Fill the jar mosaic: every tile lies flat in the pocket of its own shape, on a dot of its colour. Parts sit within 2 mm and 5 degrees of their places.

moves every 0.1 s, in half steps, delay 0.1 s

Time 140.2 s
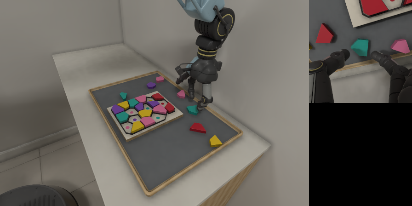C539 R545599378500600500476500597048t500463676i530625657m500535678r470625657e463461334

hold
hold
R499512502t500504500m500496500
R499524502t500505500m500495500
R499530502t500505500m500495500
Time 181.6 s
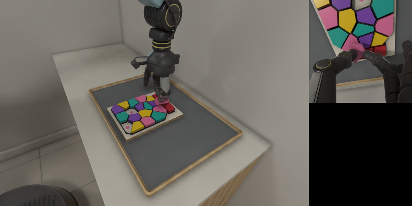C539 R508594378501600500479500598012t500481676i530599675m500516679r470604673e448437335

R429500427500594503500
R429500427499592502500
R431500428499592502500
R436502438499584502500
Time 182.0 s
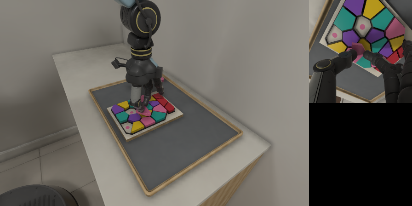C539 R492594363501600501547499588012t500481676i530599675m500516679r470601674e439427336

R448506446499574502500
R465510463499552502500
R479512478499532502500
R491512489499516502500
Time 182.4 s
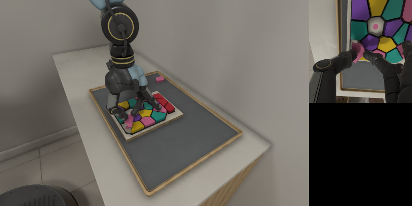C539 R483595353501600500582499557012t500481676i530599675m500516679r470601675e434422338

R495508497
R498504499
hold
hold
hold
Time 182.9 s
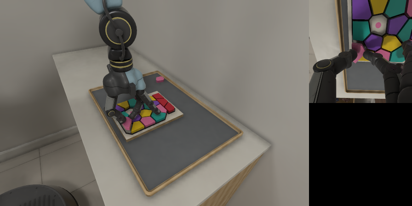C539 R482597352500600500585500553012t500481676i530599675m500516679r470601675e434423339

R502510501t500514495m500479491r500507496
R502518501500498500500t500512495m500481492
R502520501t500511496m500483493
R500516500t500510496m500484493
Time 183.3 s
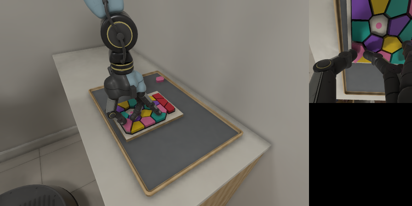C539 R482599352500600500584500554012t500481676i530599675m500516679r470605672e435424339

R500510500m500485494
R500506500t500509496m500486494
R500506500t500509497m500487495
hold
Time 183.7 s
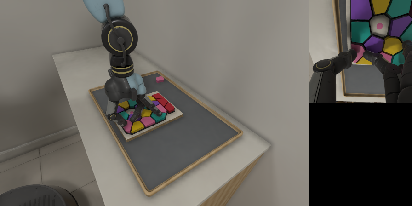C539 R482601352500600500584500554012t500480676i530599675m500516678r470607671e437426339

hold
Rm500488496
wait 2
R500502500t500507497i500503498m500491497r500503498
R500500500t500499498i500512493m500501498r500505496
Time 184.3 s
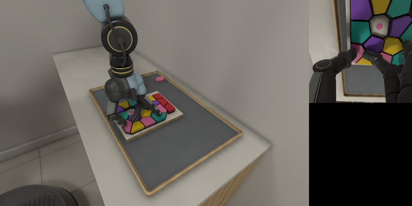C539 R482601352500600500584500554012t500479677i530599675m500515678r470607671e437426339

R499494502t500490499i500520487m500512500r500513490
R503484507500494500500t500487500m500516501
R509478526500474500500t500488500i500511491m500515501r500512491
R516478550500452500500i500508493m500508500e492496511
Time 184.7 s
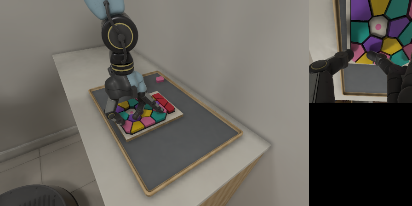C539 R483599353500600500582500557033t500471676i530617663m500527678r470615665e436425339

R525484582500430500500t500497500i500506494m500503500
R531490601500416500500r500505496
R535496609500410500500r500505496
R537498610500410500500
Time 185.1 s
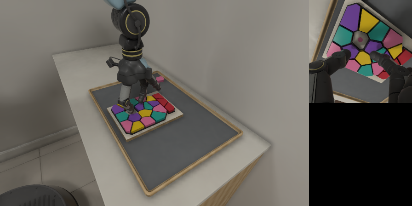C539 R488596371500600500541500591042t500466676i530624657m500532678r470622660e436426342

R536500612500410500500i500501500
R536500612501410498500r500502498
R536500612503410500500
R534500610503410500500
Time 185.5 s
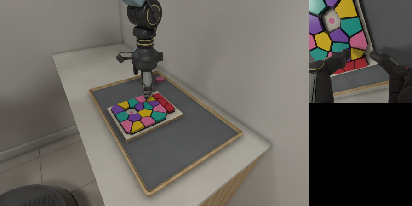C539 R496596395500600499475501597042t500466676i530626656m500532678r470623659e442435346

R535500609501410498500
R535500609501410498500
R536500612501410498500
R535502609503412500500r500503497
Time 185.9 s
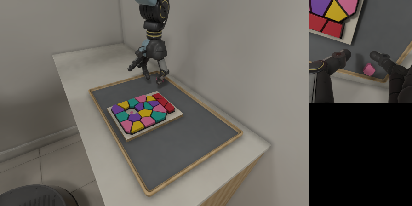C539 R504596418500600499420500560042t500466676i530625657m500532678r470623659e450448350

R529504594503422500500
R523508575501434498500
R517510552501452498500
R508512533501472498500
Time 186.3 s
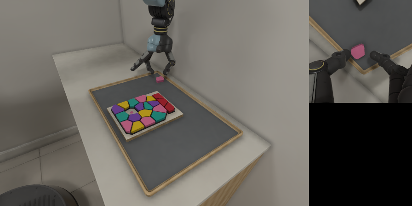C539 R510597437499600499400499509042t500466676i530625657m500532678r470622659e456465356

R505510513501488498500
R502506504
hold
hold
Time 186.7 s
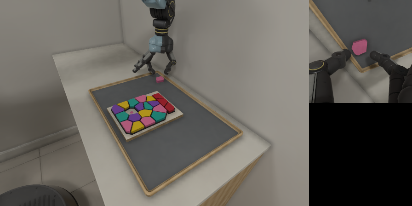C539 R511599440500600499400500501042t500466676i530625657m500532678r470622659e456470358

hold
R499512502t500502500m500498500r500502498
R500524503t500505500m500495500
R499530502m500495500
R500526500t500505500m500495500
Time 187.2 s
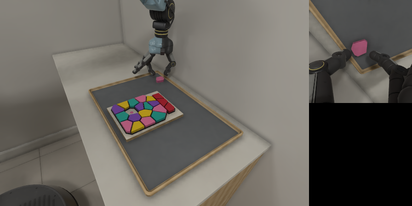C539 R511602440500600500400500501039t500468676i530625657m500530678r470622660e457471359

R500516500t500505500m500495500
R500510500t500505500m500495500
R500504500t500505500m500495500
Rt500505500m500495500
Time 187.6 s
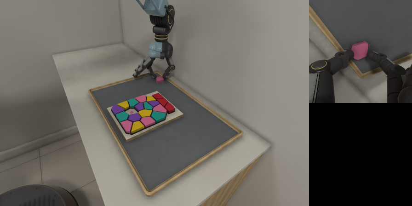C539 R511606440500600500400500501027t500474676i530625657m500524678r470621660e457474360

Rt500505500m500494500
Rt500505500m500494500
Rt500505500m500494500
Rt500501500m500497499
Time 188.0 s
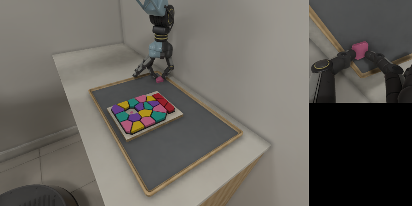C539 R511605440500600500400500501018t500478676i530625657m500520679r470621660e457474360

Rt500506498i500498502m500490496r500502498
Rt500511496i500494505m500483493r500498502
Rt500514494i500491508m500478490r500494505
R500500500i500492506r500492506
R500494500i500492506r500492506
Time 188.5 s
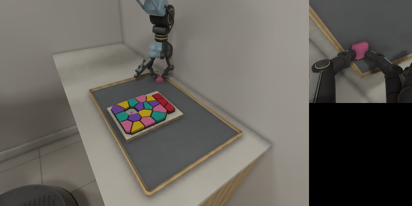C539 R511605440500600500400500501018t500478676i530618663m500520679r470617663e457474359

R500482497500502500500i500492506r500494505
R498468496501508498500i500492505r500493504
R497460490500520500500i500492505r500496503
R492462484502534501500
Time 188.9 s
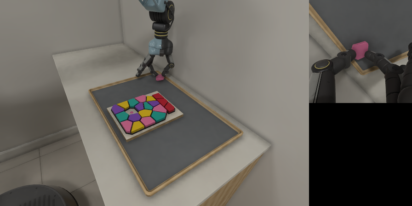C539 R511601440501600500400501505018t500478676i530608670m500520679r470607671e456471359

R490470473500554500500i500494503
R485476462499572502500
R481484457499584502500i500495503
R480490452500590500500i500495502
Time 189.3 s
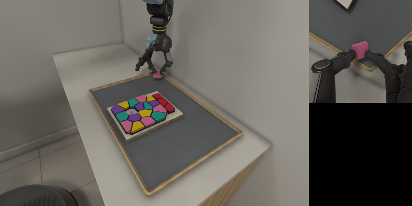C539 R508595434500600500412500547018t500478676i530601673m500520679r470607671e453461357

R477494447500592500500
R478496445499594502500
R479500443500596503500i500498501
R478500445500598503500
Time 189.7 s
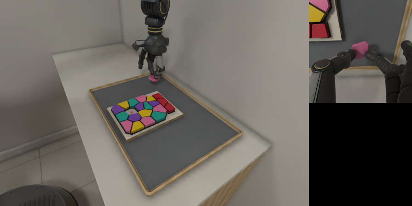C539 R504594422500600500462500593018t500478676i530596675m500520679r470608671e447449357

R476498444499598502500
R475498445499596502500e459462520
R477500447499596502500e459466520
R478500445499596502500e464470516
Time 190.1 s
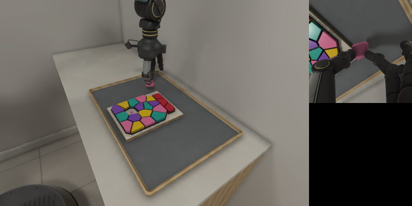C539 R499594411500600501533499594018t500478676i530595676m500520679r470608671e439441359

R479500443499596502500e466474513
R478500445497596500500e466476513
R477500447497596500500e467478516
R478500445499596502500e467480516
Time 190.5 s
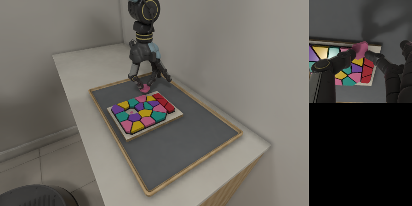C539 R494594399500600500587500549018t500478676i530595676m500520679r470608671e432435362

R478500445500596500500e470482515
R476500444500596500500e470484515
R478500445499596502500
R475502445499596502500
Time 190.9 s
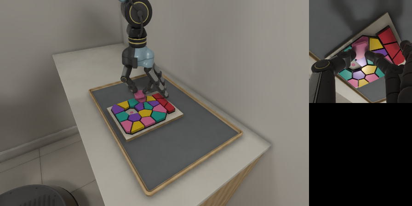C539 R489594387500600501598500479018t500478676i530595676m500520679r470608671e426431365

R477500447499596502500
R478500445500594500500
R482502453500584500500
R486508461497572500500
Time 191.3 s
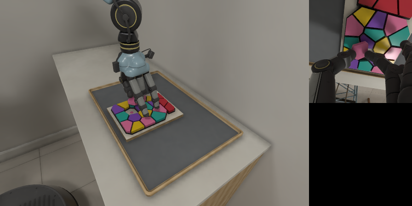C539 R484594376500600501561501421018t500478676i530595676m500520679r470608671e421429367

R489510475497552500500
R492512484500532500500
R496510492500514500500
R500508497
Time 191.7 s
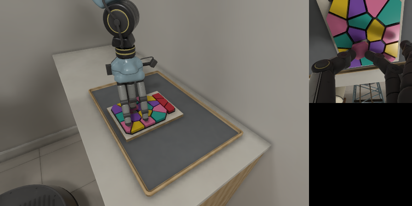C539 R482596371500600501530500405018t500478676i530595676m500520679r470608671e419429370

hold
R500502500500500500500
hold
hold
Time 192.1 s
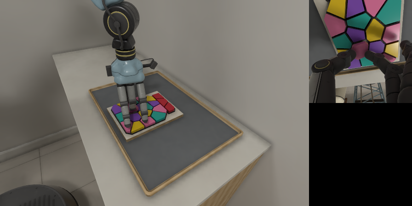C539 R482597370500600500530500405018t500478676i530595676m500520679r470608671e419430370

R498508499
R498516496t500512495m500481492
R500520497t500511496m500483493
R501516498t500510497m500484494
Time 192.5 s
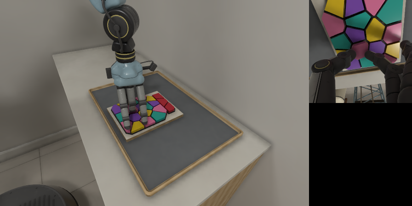C539 R482599370500600500530500405018t500478676i530595676m500520679r470608671e421431370

R501510498t500509496m500485494
R501506498t500508497m500486495
R500506500
Rm500487495
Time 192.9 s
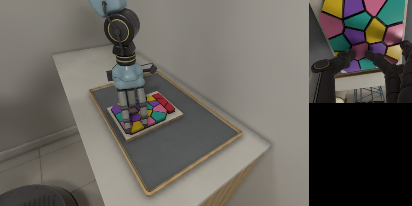C539 R482601370500600500530500405018t500478676i530595676m500520679r470608671e422432370

hold
Rt500507498m500487495
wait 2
Rt500504498i500502499m500491496r500502499
R500500500t500490500i500514492m500507499r500505496
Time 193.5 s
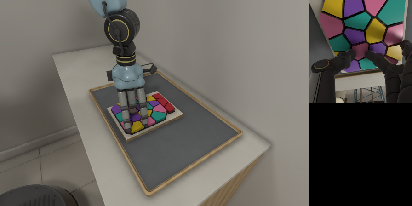C539 R482601370500600501530501405019t500478676i530595676m500520679r470608671e422432370

R500494500t500475501i500517491m500524500r500514489
R500484500t500471500i500521487m500531500
R502476501i500517487
R506472502i500512490
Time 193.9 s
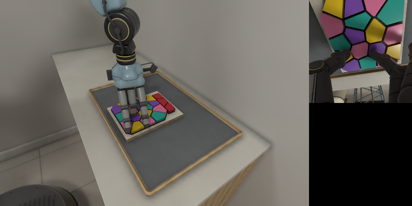C539 R482600370500600500530500405056t500460676i530613667m500539679r470615665e421432370

R515472503t500494500r500505496
R520470507r500505496
R527466507r500505496
R531462508r500504496
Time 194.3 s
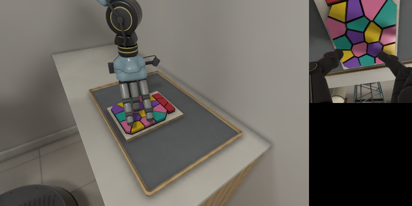C539 R485594371500600500530500405079t500448676i530624657m500550678r470621661e419429370

R539460511
R542460513
R545460513
R547460514
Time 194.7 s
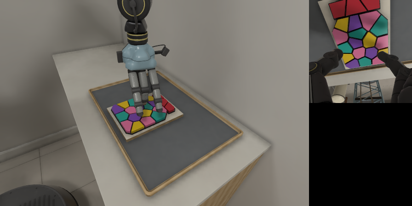C539 R492585373500600500530500405080t500447676i530624657m500551678r470624657e417428370

R550460513
R548462515
R545464513
R543468511
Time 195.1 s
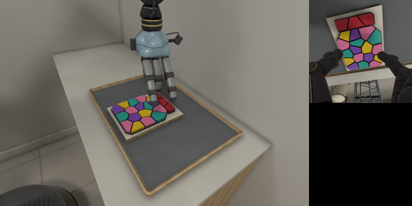C539 R503577376500600500530500405080t500447676i530624657m500551678r470624657e418429370

R539472511
R536476511
R529478508
R524482505
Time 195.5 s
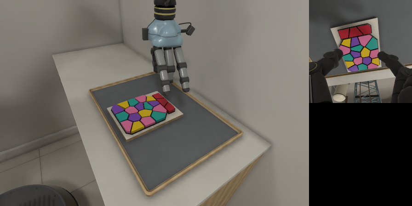C539 R511571378500600500530500405080t500447676i530624657m500551678r470624657e420430370

R517488504
R510494503
hold
R502498501
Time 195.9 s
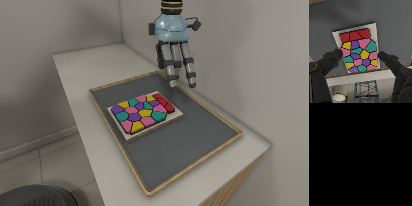C539 R515568379500600500530500405080t500447676i530624657m500551678r470624657e421431369

R500498500
hold
R499500502500498500500
R492500511500482500500
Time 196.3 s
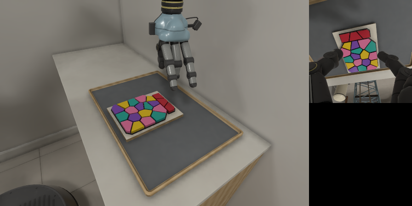C539 R515568379500600500530500405080t500447676i530624657m500551678r470624657e421431369

R483500524500460500500
R471498538500434500500e488486496
R464500548500420500500
R466500544500428500500
